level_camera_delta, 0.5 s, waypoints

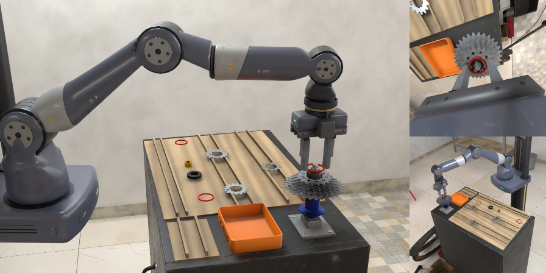R 240 462 1020, -1 100 1, 98 1 21, 42. Base. Camera 624, -1 36 93, 100 1 0

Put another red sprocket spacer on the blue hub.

R499503499500500500490 B500500500
